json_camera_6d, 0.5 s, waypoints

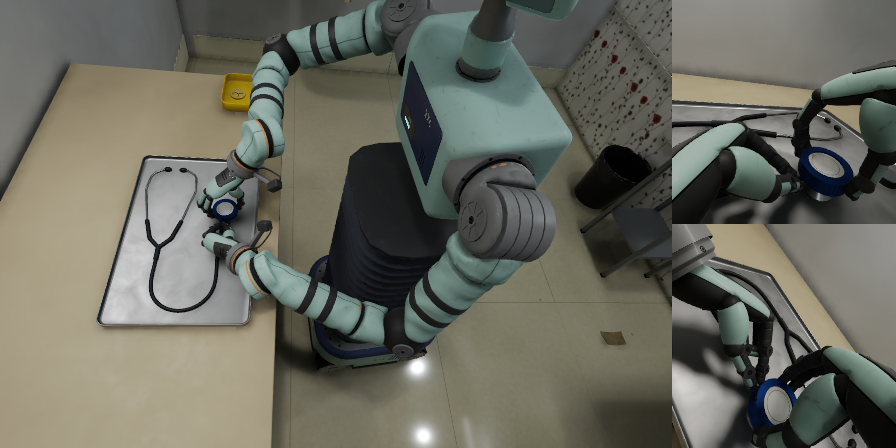R -245 -32 848, -12 54 83, -92 26 -30, 47, tips 13 9 104, 18 68 105, 4 69 105. L -248 6 844, -11 -42 90, 99 3 14, 0, tips 13 -35 105, 14 -47 106, 5 -38 52. Base. Camera 1561, 13 -53 -83
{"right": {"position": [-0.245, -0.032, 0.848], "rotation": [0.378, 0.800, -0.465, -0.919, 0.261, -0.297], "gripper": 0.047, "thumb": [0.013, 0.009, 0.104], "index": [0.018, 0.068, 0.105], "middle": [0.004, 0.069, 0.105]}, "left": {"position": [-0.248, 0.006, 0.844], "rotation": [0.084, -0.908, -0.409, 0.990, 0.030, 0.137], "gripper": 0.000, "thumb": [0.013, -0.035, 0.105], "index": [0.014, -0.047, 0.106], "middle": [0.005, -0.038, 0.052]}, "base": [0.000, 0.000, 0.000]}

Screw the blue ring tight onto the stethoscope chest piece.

{"right": {"position": [-0.246, -0.033, 0.848], "rotation": [0.227, 0.837, -0.497, -0.965, 0.123, -0.233], "gripper": 0.031, "thumb": [0.013, 0.030, 0.101], "index": [0.017, 0.054, 0.104], "middle": [0.003, 0.060, 0.104]}, "left": {"position": [-0.248, 0.007, 0.843], "rotation": [0.083, -0.909, -0.408, 0.990, 0.029, 0.137], "gripper": 0.000, "thumb": [0.020, -0.076, 0.076], "index": [0.024, -0.004, 0.074], "middle": [0.005, -0.037, 0.053]}, "base": [0.000, 0.000, 0.000]}
